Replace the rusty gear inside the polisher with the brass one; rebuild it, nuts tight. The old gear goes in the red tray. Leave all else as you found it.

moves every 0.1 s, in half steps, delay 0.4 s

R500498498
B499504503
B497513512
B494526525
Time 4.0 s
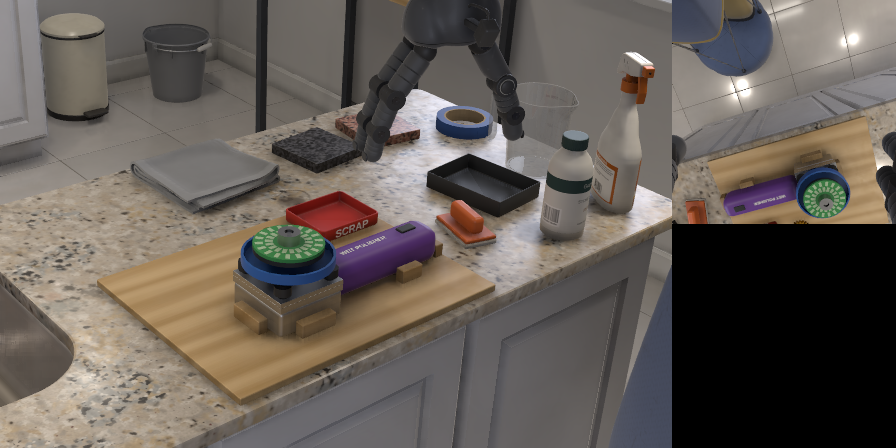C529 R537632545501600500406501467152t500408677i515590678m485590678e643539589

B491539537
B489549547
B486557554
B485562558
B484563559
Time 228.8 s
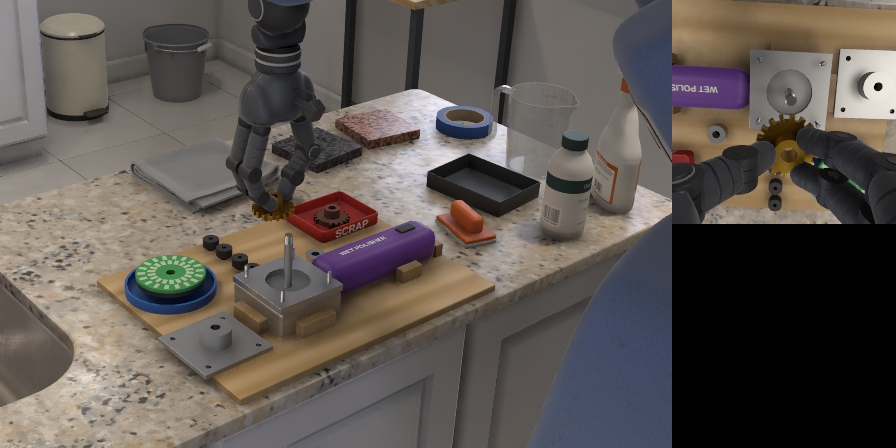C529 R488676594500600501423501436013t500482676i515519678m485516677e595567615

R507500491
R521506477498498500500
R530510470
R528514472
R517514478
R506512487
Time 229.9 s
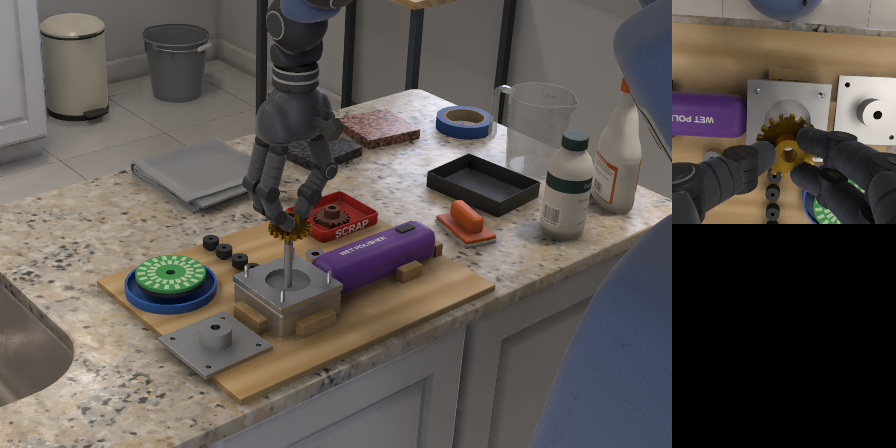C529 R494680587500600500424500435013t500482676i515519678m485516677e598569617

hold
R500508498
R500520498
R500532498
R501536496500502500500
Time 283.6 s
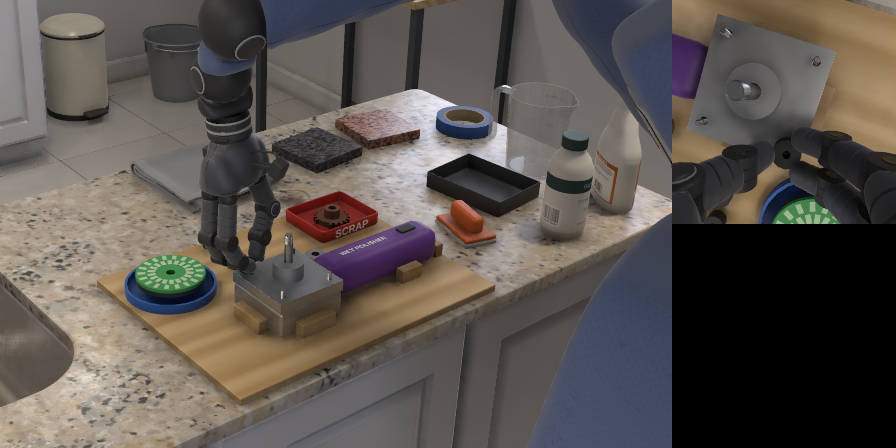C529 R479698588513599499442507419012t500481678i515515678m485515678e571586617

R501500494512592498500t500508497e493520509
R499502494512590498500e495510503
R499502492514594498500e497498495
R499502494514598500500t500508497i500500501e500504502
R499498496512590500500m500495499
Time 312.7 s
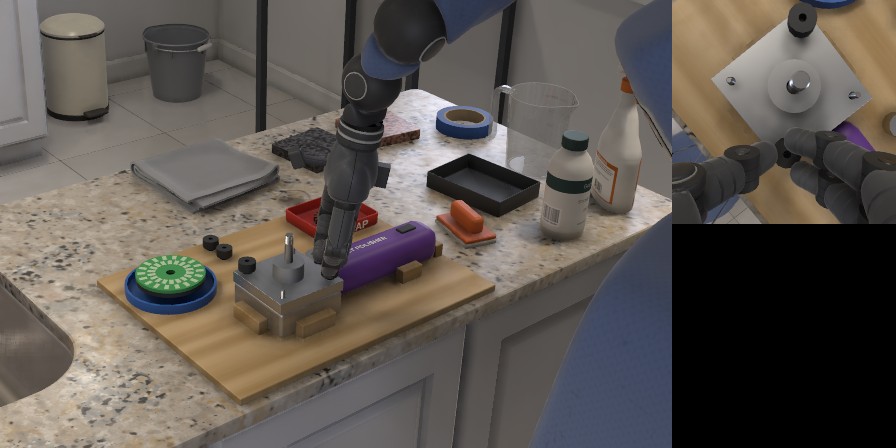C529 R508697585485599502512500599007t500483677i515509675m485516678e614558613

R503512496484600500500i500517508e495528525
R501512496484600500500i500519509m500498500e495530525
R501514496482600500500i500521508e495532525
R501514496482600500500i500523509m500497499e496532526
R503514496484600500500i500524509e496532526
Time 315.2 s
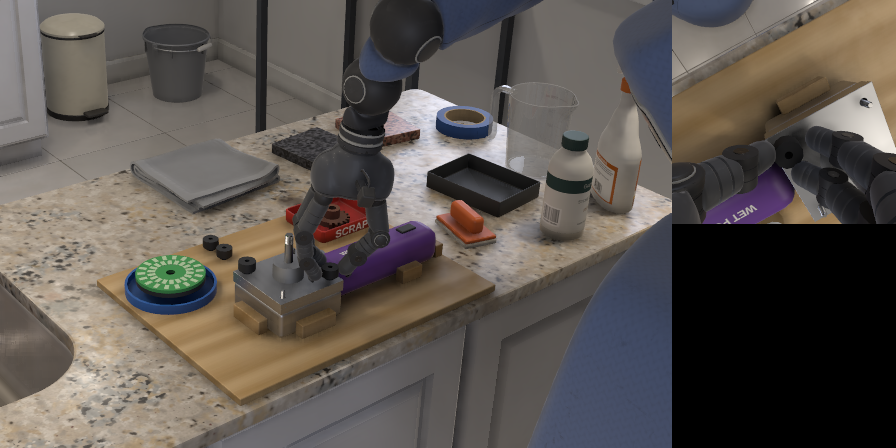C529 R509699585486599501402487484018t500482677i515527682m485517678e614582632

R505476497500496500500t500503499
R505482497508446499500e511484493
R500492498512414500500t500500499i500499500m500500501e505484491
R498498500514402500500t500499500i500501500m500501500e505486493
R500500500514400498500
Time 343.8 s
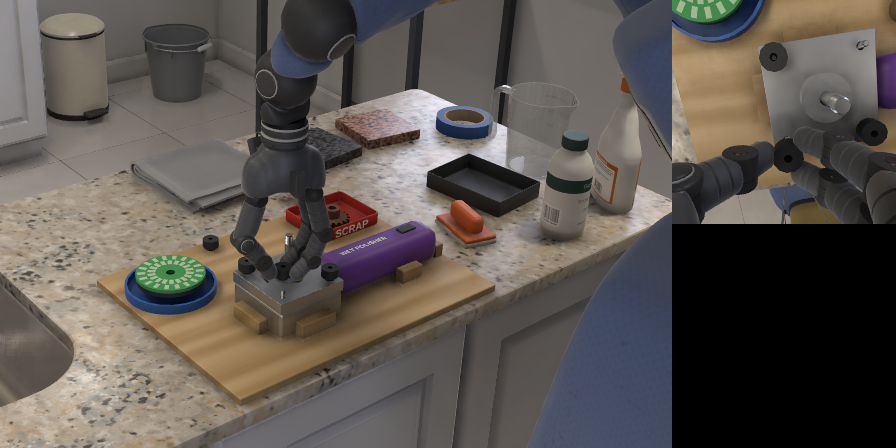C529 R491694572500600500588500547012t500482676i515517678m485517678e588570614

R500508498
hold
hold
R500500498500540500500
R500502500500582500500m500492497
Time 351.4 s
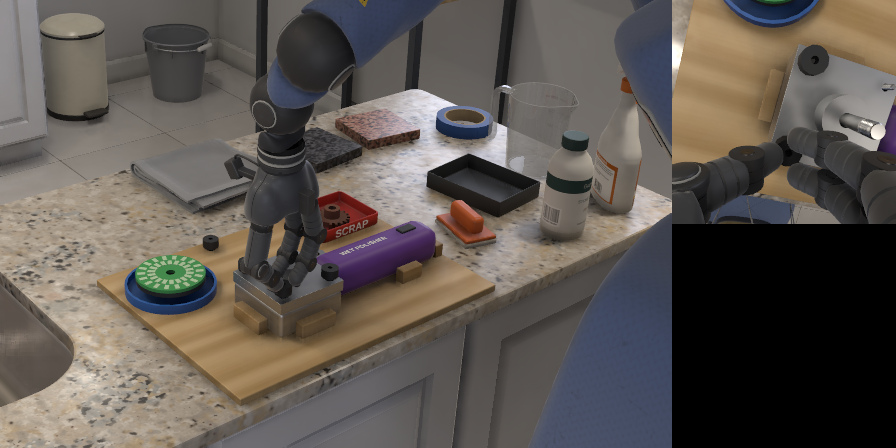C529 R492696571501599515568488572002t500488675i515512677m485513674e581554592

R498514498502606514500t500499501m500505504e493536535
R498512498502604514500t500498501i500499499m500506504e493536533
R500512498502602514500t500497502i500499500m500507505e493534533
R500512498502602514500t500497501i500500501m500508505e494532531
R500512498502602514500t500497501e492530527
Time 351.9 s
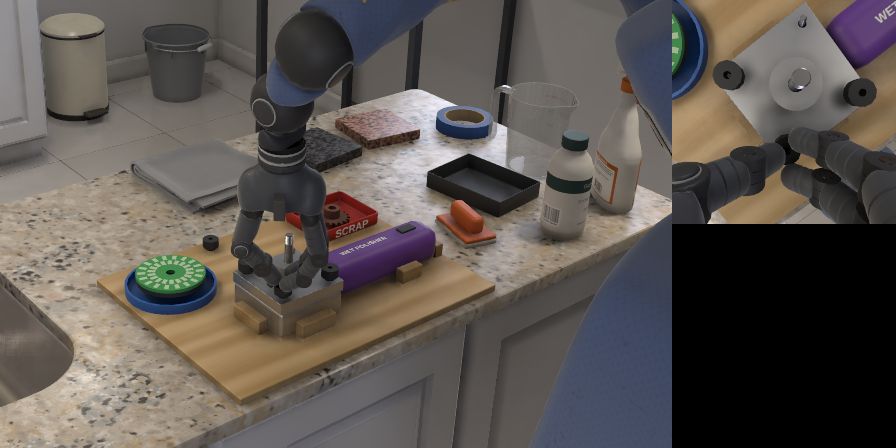C529 R492696572501599514600499498000t500489674i515513677m485509673e580560600

R500512498502598512500t500496501i500501500e495522520
R500512498500594512500e494514511
R502510498500594512500e496516514
R502510498500598512500t500499501i500500501m500509505e495524522
R502510498502600512500t500501500i500498500m500507504e495530524
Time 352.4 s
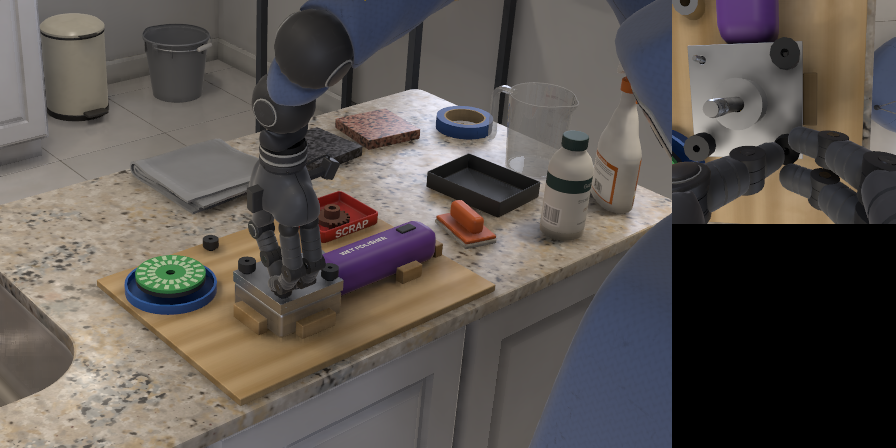C529 R492697572501599514550512414000t500488675i515513677m485507672e580567606

R503510496502600512500e493532525
R505510497500600512500e493532523
R505510497500600512500m500506504e495530524
R505510495500600512500t500500501i500499500m500507504e493530523
R503510494500600514500e493530523
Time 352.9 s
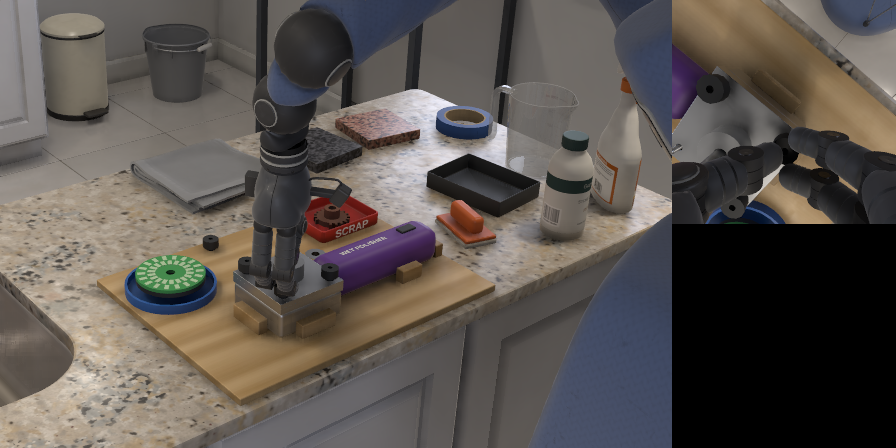C529 R492697572501599514467514407000t500488674i515512677m485507673e580570610

R503512492500600514500i500499500e493532523
R503512492500600514500t500497502i500499500m500507504e493532521
R501512492500600512500i500500499e491532519
R499510492500594512500i500499500m500507503e492526515
R499500492499560508500i500499500e500498498
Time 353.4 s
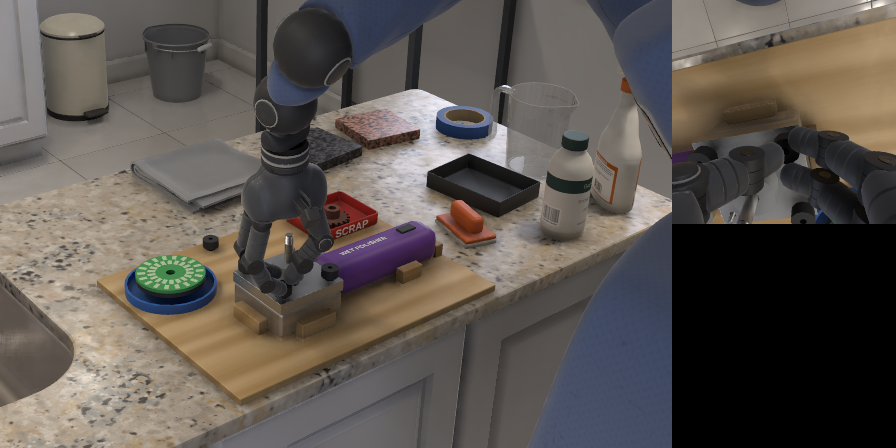C529 R493697572501599514406506468000t500489674i515513677m485508674e579575614

R499490490500518502500t500495502i500499500e509470481
R501488492499466496500t500495502i500501500e511464477
R501490496499424490500t500496501e512472484
R502494502500404488500m500500501e510482489
R500496502500402488500
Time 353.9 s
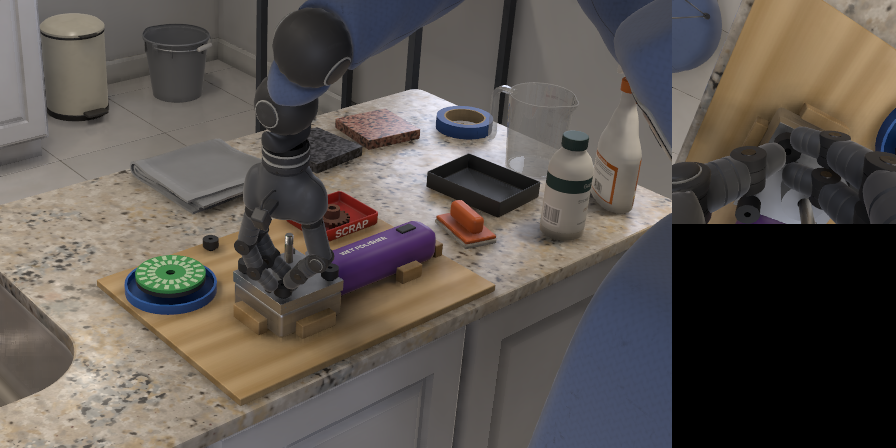C529 R493696571501599514410495544001t500489674i515514678m485511675e578578616

R498498500498402488500i500501500e504482486
R498498498500402486500
R498496498500402486500
R498498498500404486500e502484484
R498498500500408488500e501494494
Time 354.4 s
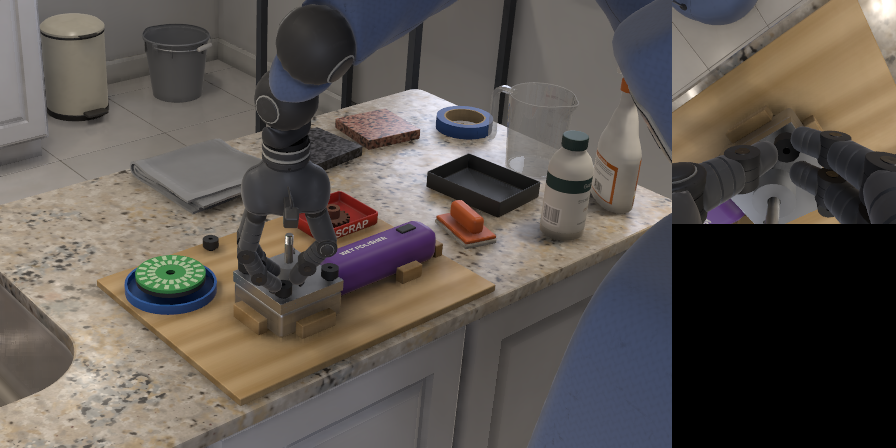C529 R493695571501599514401503485009t500483676i515515678m485516678e581570610

R498498498500406488500
R498500498498404488500
R496498497500402486500e500484484
R496498497500402486500
R497498495500402486500e499478476
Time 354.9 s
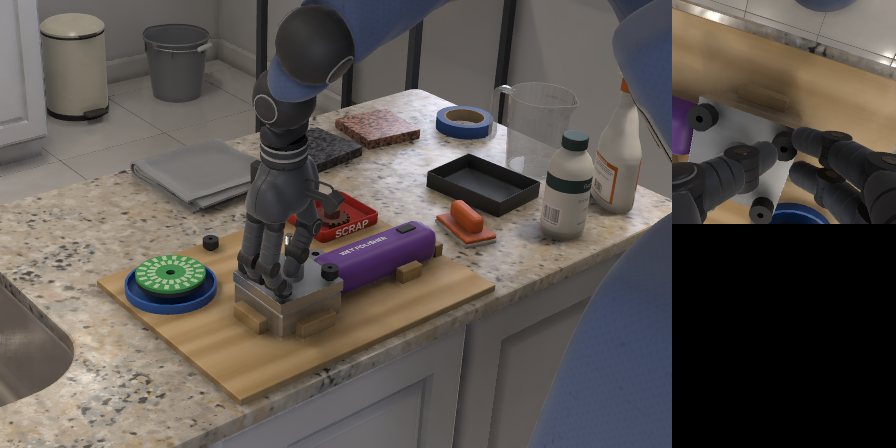C529 R492695571501599514449513415010t500483676i515516678m485515678e581565606

R499498496500400488500
R499498494500398488500e501478476
R499498496500398486500
R497498494500396486500e498480473
R499498496498396486500
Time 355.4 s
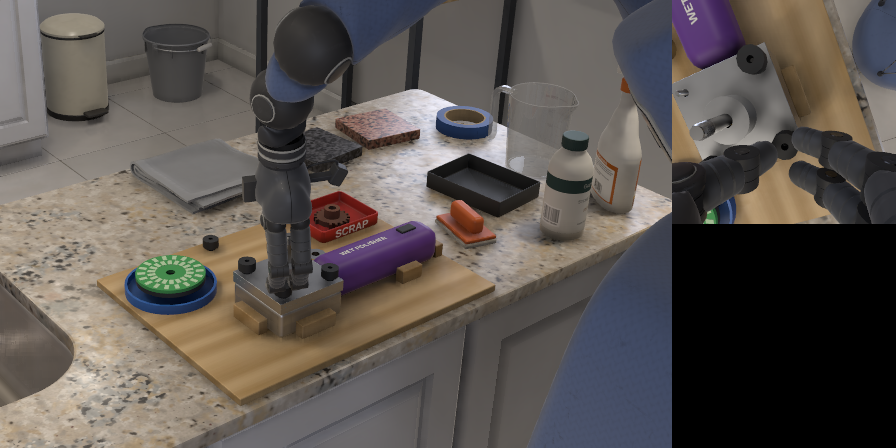C529 R492695571502599514534513407010t500483676i515516678m485515678e581561601

R499498494498396486500e500478472
R501498494500396486500
R501498494500398488500
R501498494500398486500e500480470
R501498496500398486500
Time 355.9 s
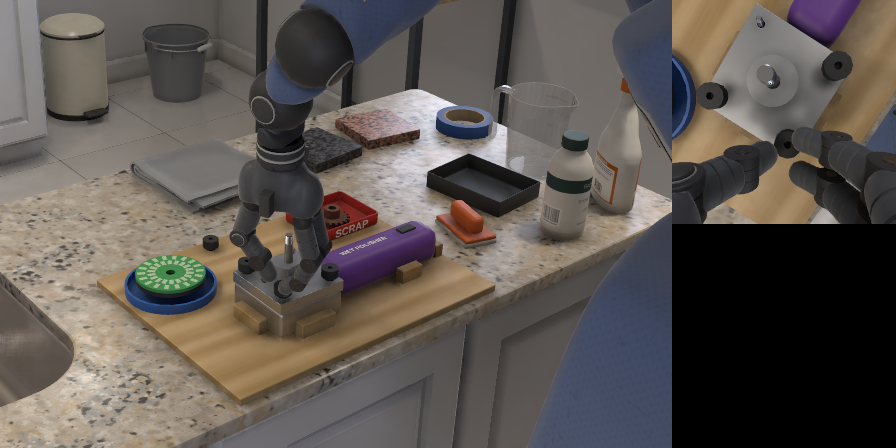C529 R491695571501599514596503472010t500483676i515516678m485515678e581555594

R501498494500396486500e499478466
R503498494498396486500
R503498496498398486500e501480466
R503498496498398486500
R502496498500398486500
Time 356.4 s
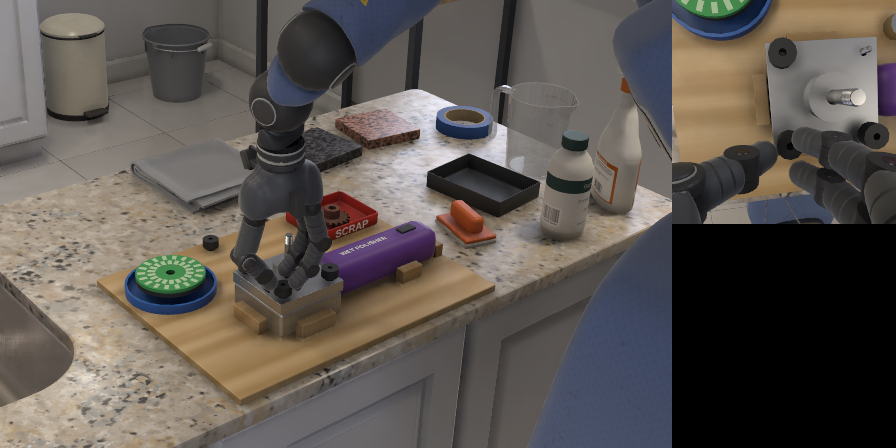C529 R492695570501599515579490560010t500483676i515516678m485515678e581549585

R502498498500396488500e499482466
R502498498498396488500
R503498496500412488500
R501498496499442492500
R500498498501466496500
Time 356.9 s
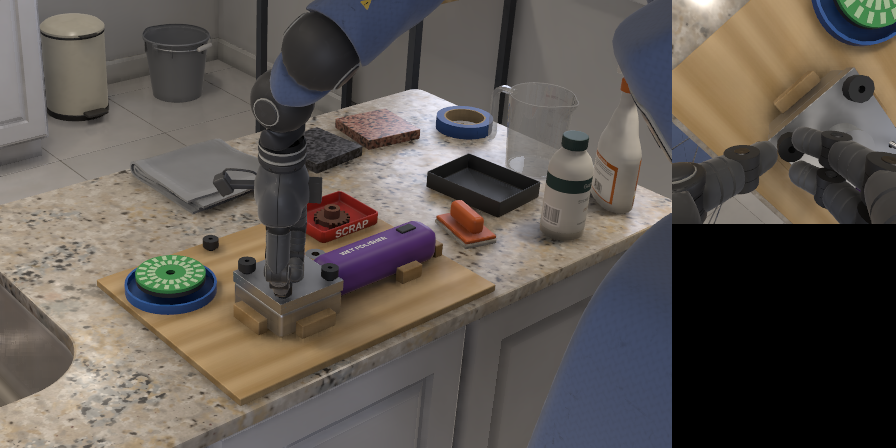C529 R492695570502599514497486599010t500483676i515516678m485515678e581544576

R500498500501476496500
R500498498501478496500e496498487
R501498496501478496500e495496481
R501498496500478498500e496492473
R501496496500478498500
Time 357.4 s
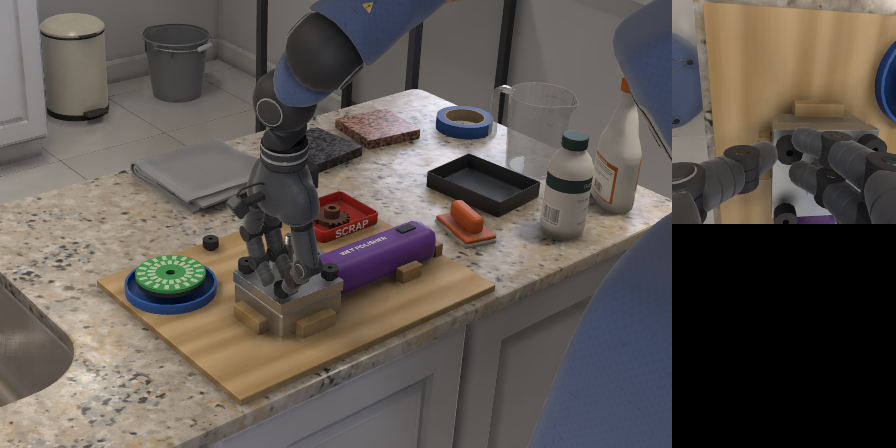C529 R493695570501599514436490576010t500483676i515516678m485515678e582540569

R501498496499478496500e491490464
R499500496499478496500e479478402
R498498498500482498500e476474380
R501494496
hold
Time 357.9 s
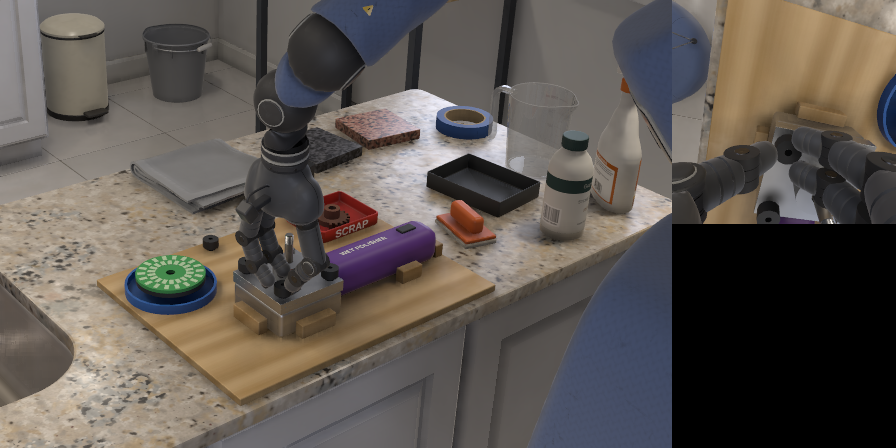C529 R493695570501599514422492561010t500483676i515516678m485515678e581538563

hold
hold
hold
hold
R499496494
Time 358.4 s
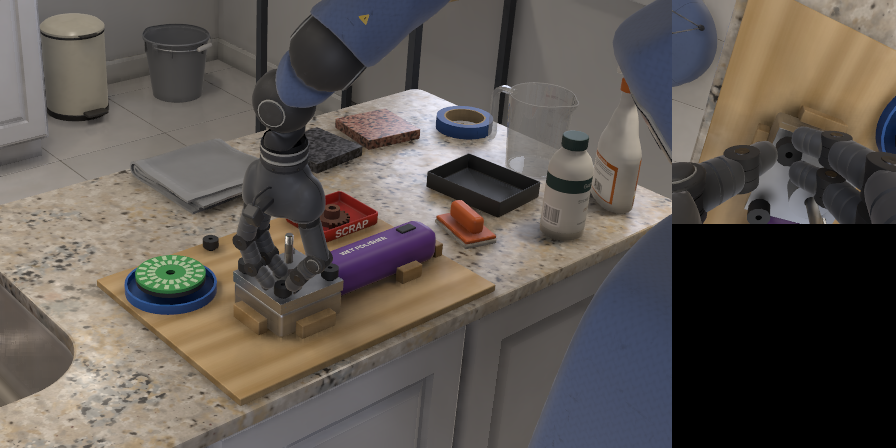C529 R493695570501599514415494552010t500483676i515516678m485515678e578534545

hold
R501498496
hold
hold
R500510500
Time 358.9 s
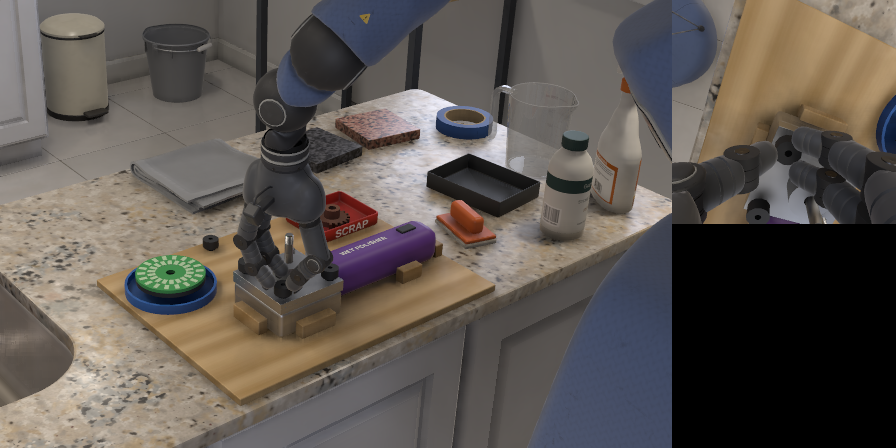C529 R493695570501599514415494552010t500483676i515516678m485515678e578534545

R500522502500506500500
R498520500501538504500e495526580
R501516496501576510500m500502502e509546653
R500514498498596514500e514570694
R502514498498602514500m500502503e508582681
R503514496498604514500
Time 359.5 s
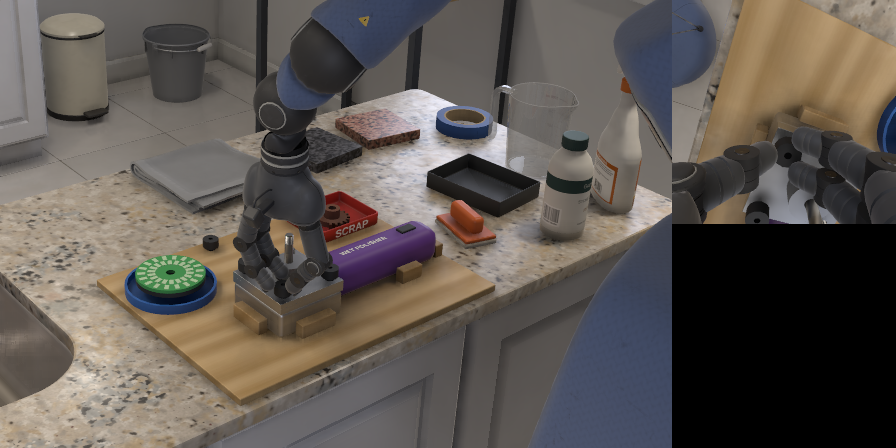C529 R493696571501599514415493553009t500483676i515516678m485514677e577535546

R503514494498606514500
R501514494498604514500m500504504
R501514496498604514500m500504504e492536547
R500516498498606514500e492534545
R500516500498606514500m500507505e494536546
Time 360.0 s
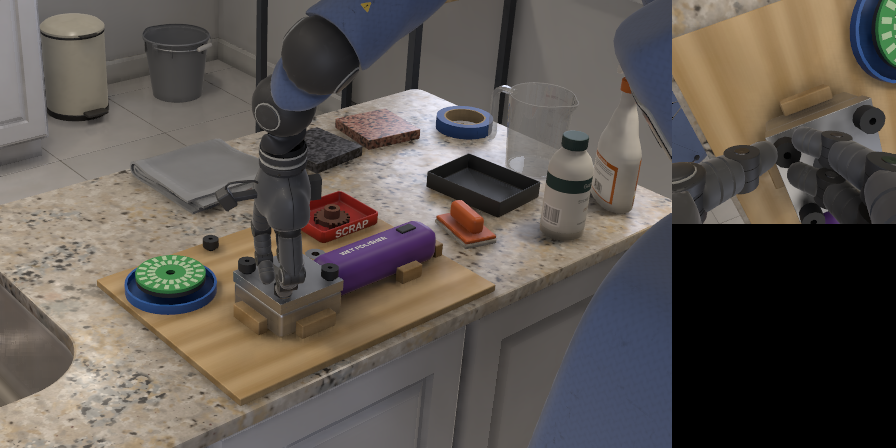C529 R492696571500599515471486595009t500483676i515516678m485514676e581547582

R500516498500604514500m500508506e494536546
R502516498500604516500m500509506e494536542
R503516496500604516500m500511507e494536542
R503518496500604516500m500512507e495536540
R502518498502606514500m500515508e493536537
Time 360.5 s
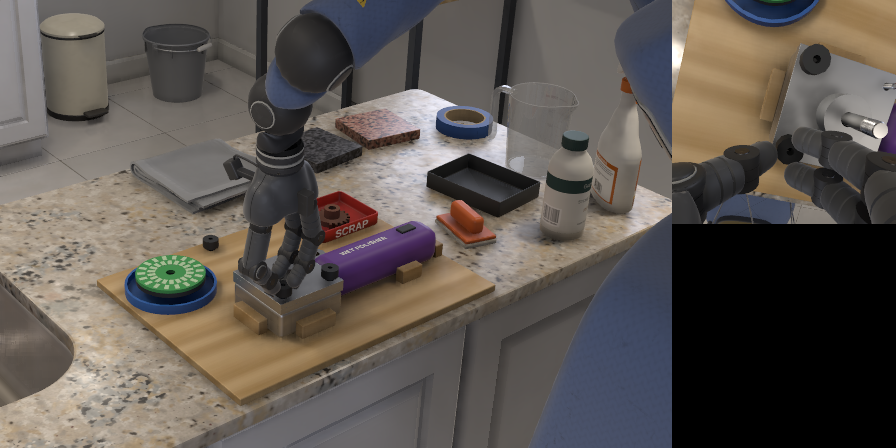C529 R491696571502599514568488573008t500483676i515516678m485511676e580554591

R502516498502606514500m500518508e491536535
R502516498502604514500m500520509e493536535
R502518498502602514500m500522509e491536533
R502518498502602512500m500523509e492534531
R502514500502600512500m500508502e492530527
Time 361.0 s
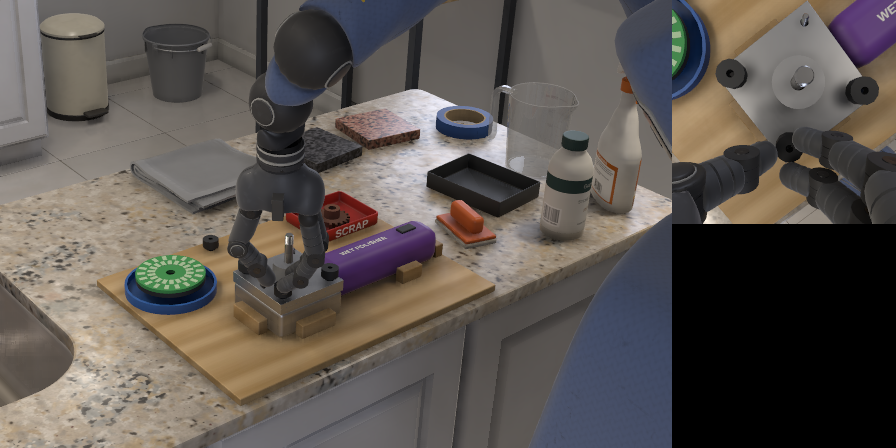C529 R491696571501599514599500488006t500483676i515516678m485507675e580560600

R502504498500596512500m500493496e498516516
R503504496500594514500m500489495e501510510
R505506497502594514500i500500501m500491496
R505506497502596512500e497524522
R504506499500600512500t500502500i500500501
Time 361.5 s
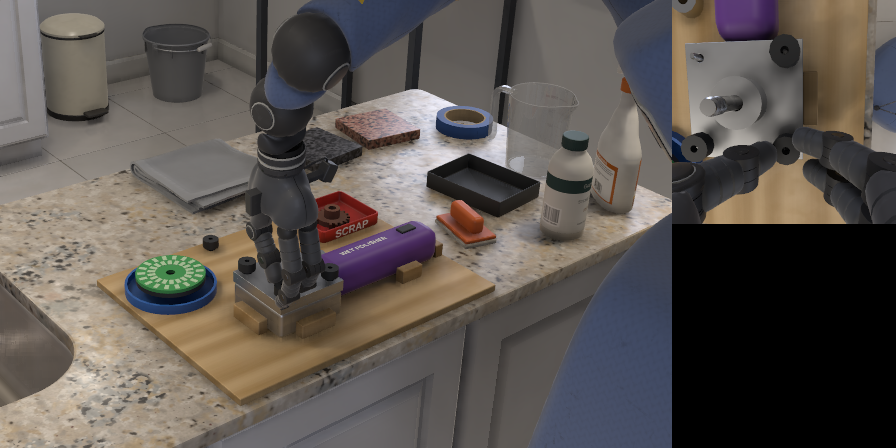C529 R492698572501599514551511415016t500483676i515516677m485528684e579567606

R503504496500600514500e497526524
R505504495500600514500
R503504492500600514500t500502501e495526520
R503506492500600512500e495528520
R501504492500600512500e493528519
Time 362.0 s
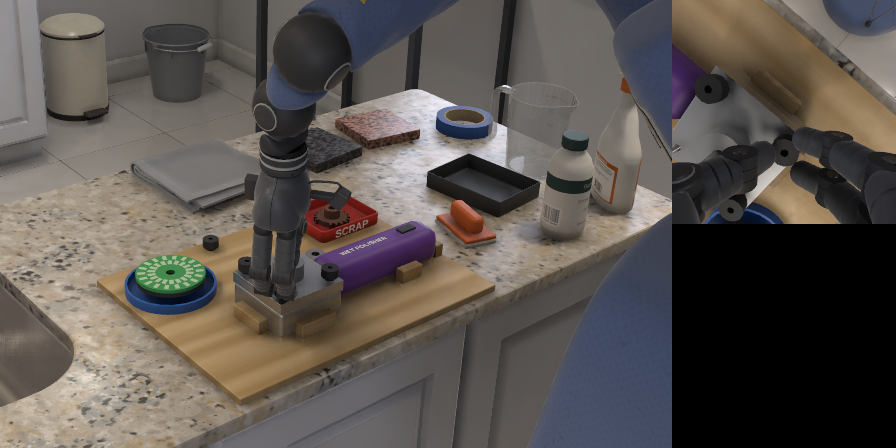C529 R492698572501599514467514406012t500482676i515516678m485516678e579571610

R501506492500600514500e495528522
R499506492500598514500m500498499e495528520
R499506494500598514500e495528520
R499504494500592514500
R499494492501560508500i500499499e503494496
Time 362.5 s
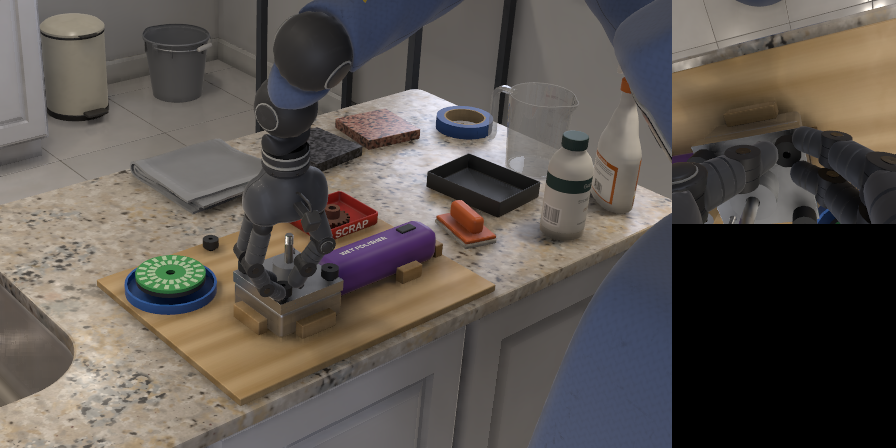C529 R493698572502599514405506468010t500484677i515516679m485517678e579576614

R499482492500518502500t500499500m500497499e510462473
R499482492501464496500e512456471
R501488496499424492500m500499500e510472483
R500496500500404488500e508482489
R500498502500402486500
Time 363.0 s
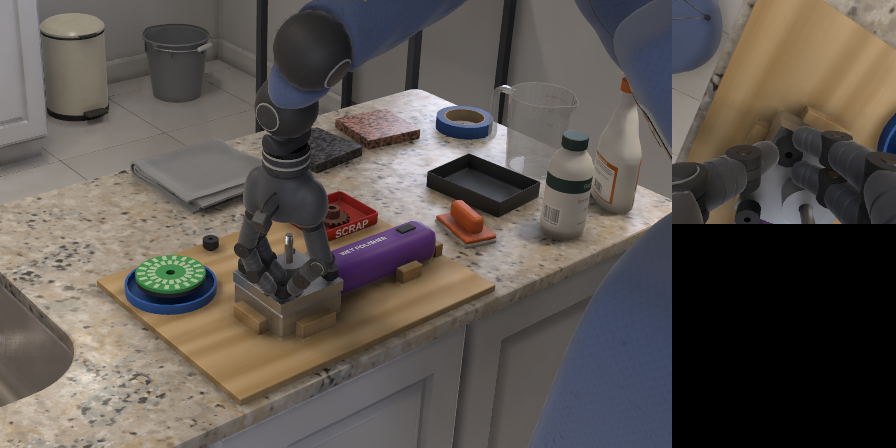C529 R493697571502599514410495544010t500484677i515516679m485517678e578579616

R500498500500402486500m500501500e504482486
R498498500500402486500
R498496498500402488500e504480482
R498498498498404488500
R498496498498408488500
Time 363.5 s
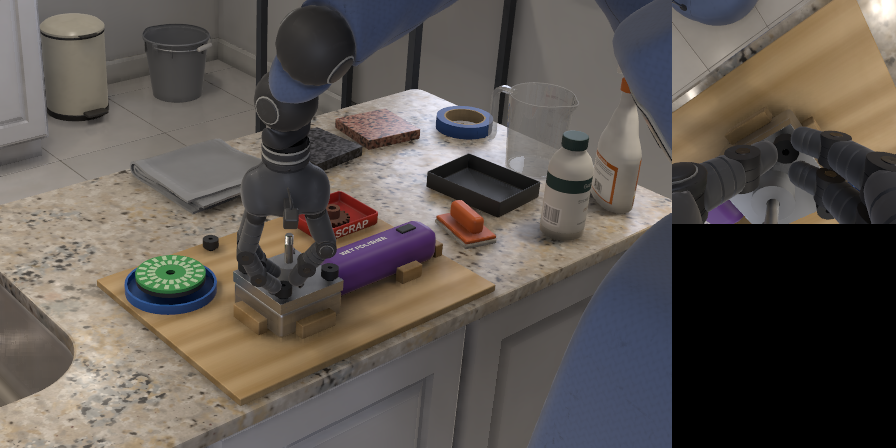C529 R493695571501599514400502493009t500483677i515515678m485515678e580571610

R498498500500406488500e498498498
R496498497500404488500
R496500497500402486500e498486486
R496498497500402486500
R499496496500402486500e499480476
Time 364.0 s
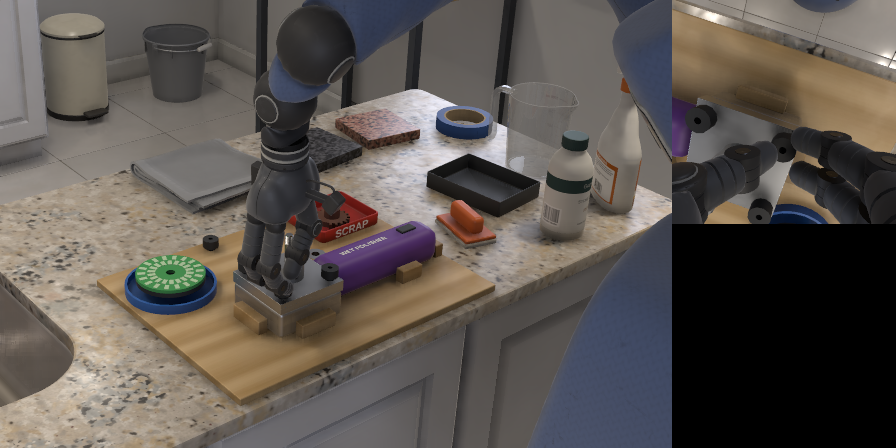C529 R493695571501599514449512415009t500483677i515515678m485516678e581566606

R499498496500400488500
R499498496500398488500e499478476
R499498496500398486500
R497498494500396486500e498478471
R499500494500396486500
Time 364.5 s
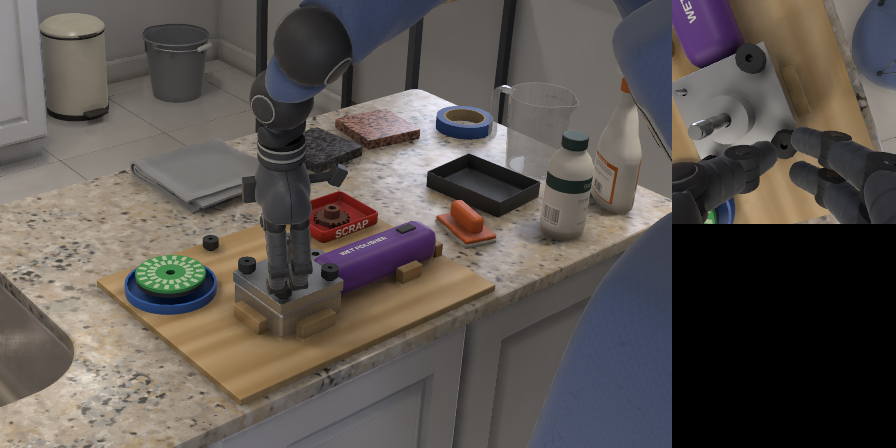C529 R492695571502599514526513404009t500483677i515515678m485516678e581562601

R499498494498398486500e502480472
R501498494498398486500
R501496494500396488500e500478470
R501498494500396488500
R501498494500396486500e498480467
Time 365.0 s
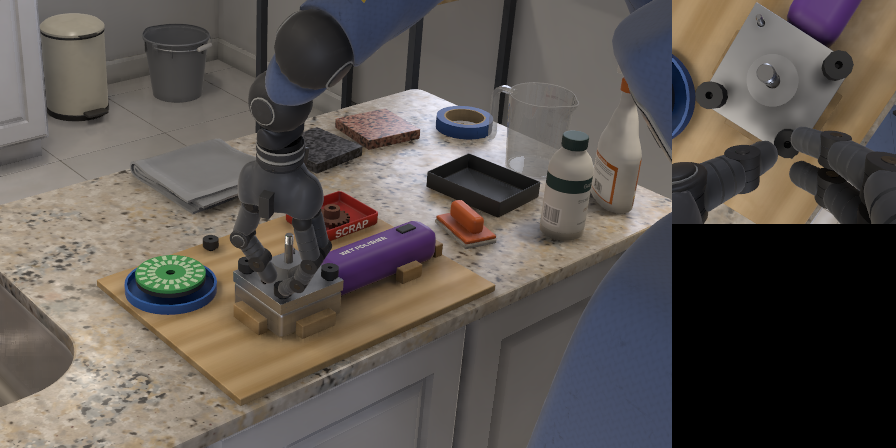C529 R491695571501599514596503473009t500483677i515515678m485516678e581555594

R501498496498398486500
R501498496498396486500e501480466
R503498496500396486500
R503498494500398486500
R503496496500398486500e498482467
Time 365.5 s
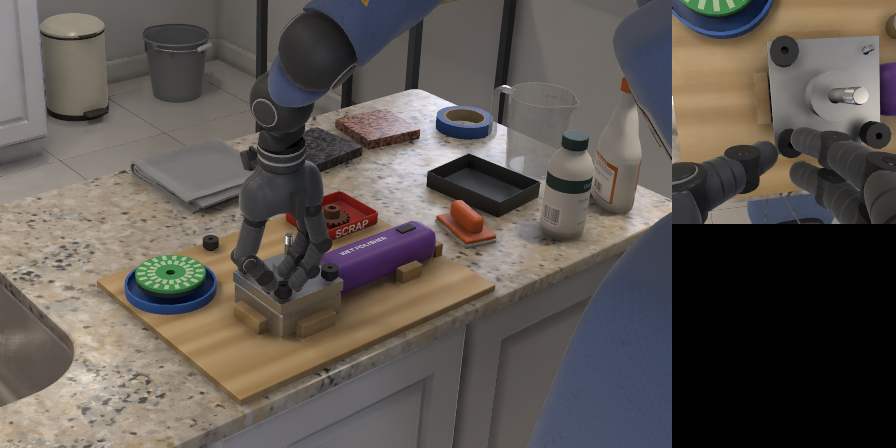C529 R492695570501599514579490561009t500483677i515515678m485516678e581549585

R502498498498396486500
R502498498498396486500e499482464
R502498498500412488500
R502498498499442492500
R500498498499468496500
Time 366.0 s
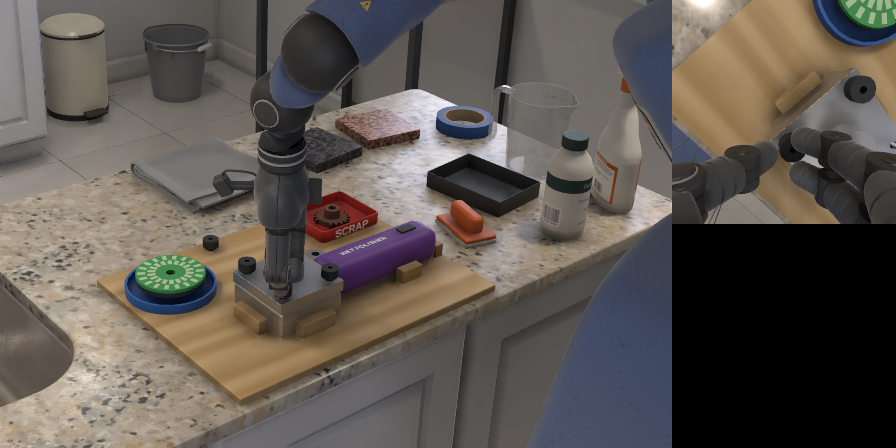C529 R492695570502599514497486599009t500483677i515515678m485516678e581544575

R500498498500478498500
R500498498500478498500
R501498496501478496500e496494483
R501498496501478496500e494490471
R501496496500478498500
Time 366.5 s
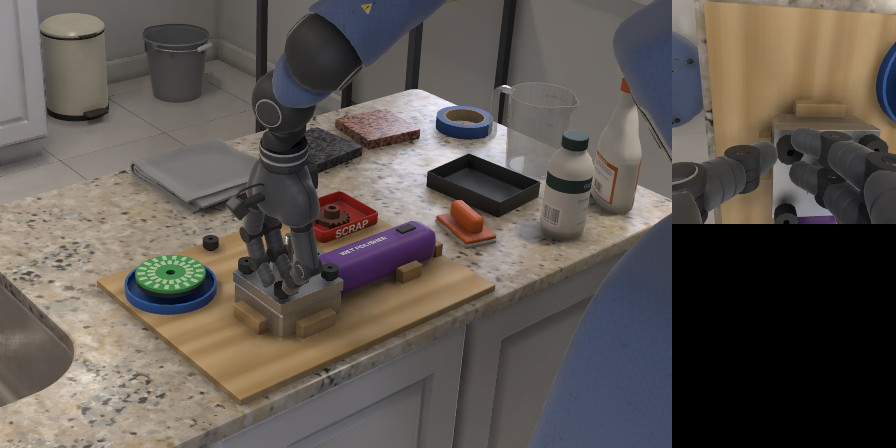C529 R493695570502599514436490576009t500483677i515515678m485516678e581540569

R501498496500478498500e492490469
R498500498499476496500e480478408
R498498498500480498500e474474377
Re485486421
R503496496500498500500
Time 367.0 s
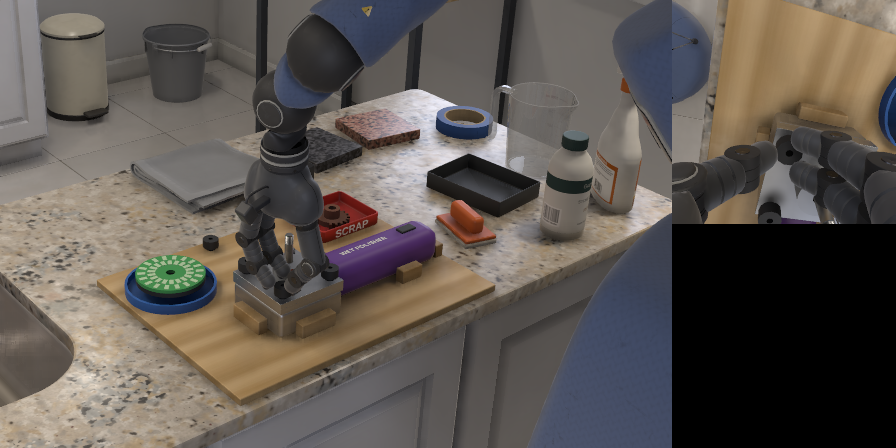C529 R493695570501599514422492562009t500483677i515515678m485516678e581538563

R502500502
hold
R500504500
R500514500
R500520500500518502500e490518547
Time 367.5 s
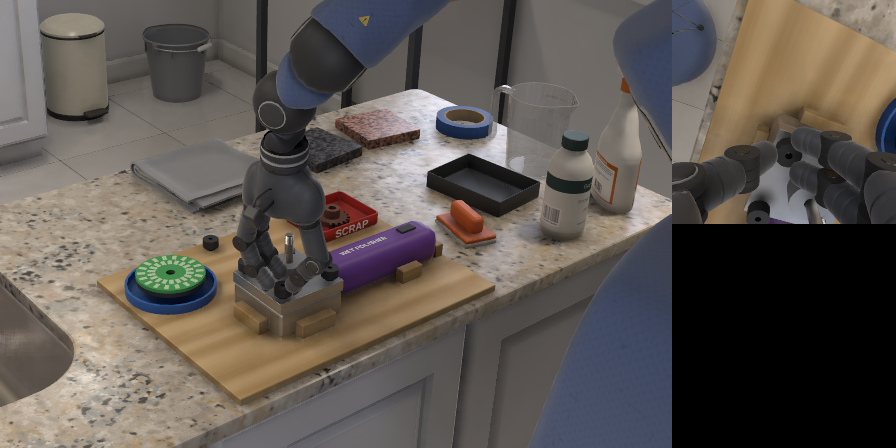C529 R493695570501599515414494551009t500483677i515515678m485516678e578534544

R500518498499556508500e506534616
R500516498498588512500m500501503e514556676
R502514498498600512500e511580697
R502514498498604512500e502578660
R503514496498606512500m500502504
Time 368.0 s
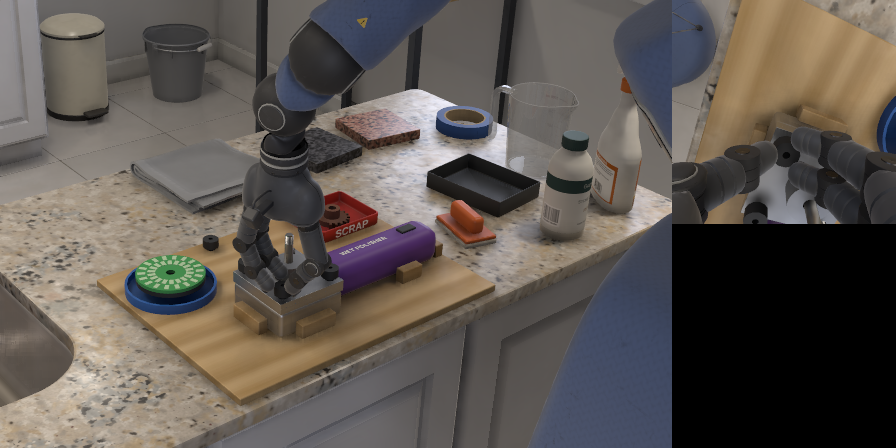C529 R492697571501599514417493555009t500483677i515515678m485515676e577535548

R501516494498604514500
R501516494498604514500
R503518496498604514500m500502504e494538548
R500518498498604514500e492536541
R500518498498604514500e494536544
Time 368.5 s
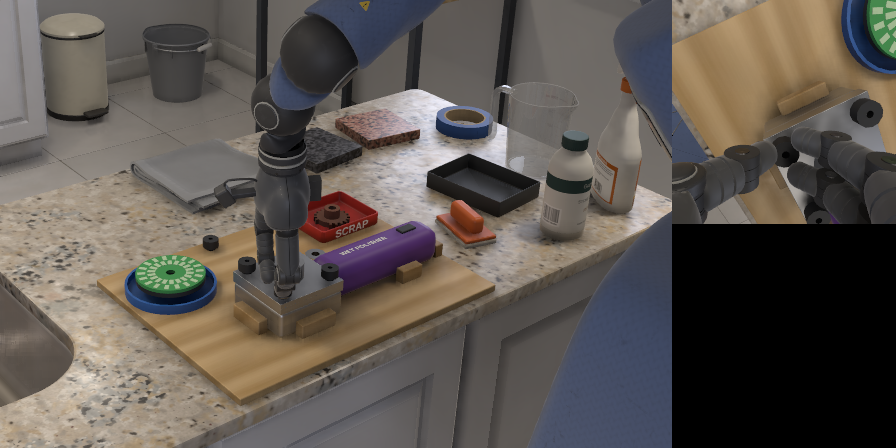C529 R492697571501599514488486598009t500483677i515515678m485514676e581548583

R498518498500604516500m500505505e494538548
R500520500500604516500m500506505e494538546
R500520498500606516500m500507505e494540544
R500520500500604516500e494540542
R500520500502604514500m500510506e495538540
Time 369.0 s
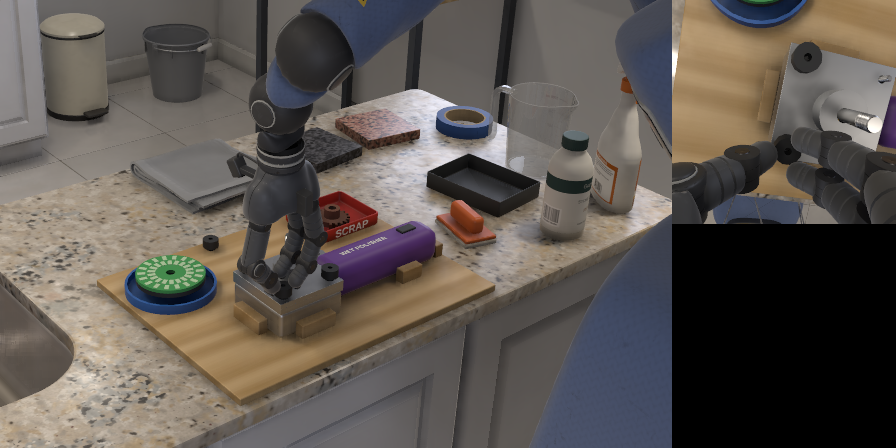C529 R492696571502599514573489568008t500483677i515515678m485513677e580554592

R502518502502604514500m500514507e493536537
R502518500502604514500i500501501m500516508e493536535
R502520500502604514500i500502501m500517508e493536533
R502518500502602514500m500519508e492534529
R502520500502600512500i500503502m500521508e492534529
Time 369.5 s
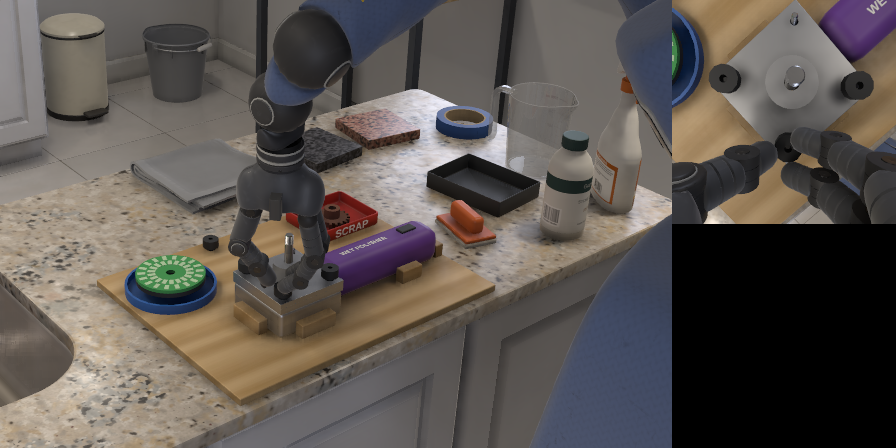C529 R491696571502599513598501481006t500483677i515514677m485508675e580561600

R504520499502596512500i500504503m500523508e491524519
R504520499502594512500i500505503m500524508e494516511
R504520499502596512500i500507504m500525508e492520515
R504520499501598510500i500508504m500526508e491530521
R502520498501600510500i500510504m500526508e489534525
